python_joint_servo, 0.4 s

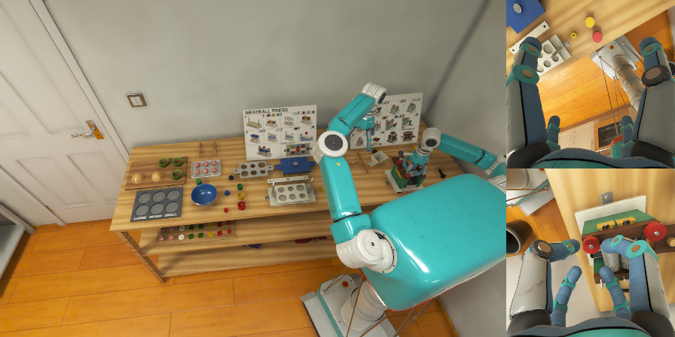R joints 25 62 -26 116 69 -100 117, 377 -362 160, 0 1 -100, 28 -96 -1, 38, tips 0 -26 123, 26 0 123, 0 25 123, -26 0 123. L joints 109 16 -71 59 -75 99 -23, 468 -40 417, 1 0 -100, -1 -100 0, 126, tips 0 73 123, 73 0 123, 0 -73 123, -73 0 123. Torso joints 598. Base. Camera -163 640 1211, 62 -21 -76, -36 -93 -4
right.servo_j([0.442, 1.083, -0.453, 2.029, 1.208, -1.748, 2.048])
right.gripper.move(0.038)
right.move_thumb(0.000, -0.026, 0.123)
right.move_index(0.026, 0.000, 0.123)
right.move_middle(0.000, 0.025, 0.123)
right.move_ring(-0.026, 0.000, 0.123)
left.servo_j([1.906, 0.283, -1.245, 1.034, -1.308, 1.731, -0.404])
left.gripper.move(0.126)
left.move_thumb(0.000, 0.073, 0.123)
left.move_index(0.073, 0.000, 0.123)
left.move_middle(0.000, -0.073, 0.123)
left.move_ring(-0.073, 0.000, 0.123)
torso.move(0.598)
base.move(0.000, 0.000, 0.000)

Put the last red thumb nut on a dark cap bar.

right.servo_j([0.547, 1.203, -0.464, 1.982, 1.345, -1.753, 2.071])
right.move_index(0.026, 0.000, 0.122)
right.move_middle(0.000, 0.026, 0.123)
left.servo_j([1.904, 0.284, -1.246, 1.036, -1.309, 1.729, -0.403])
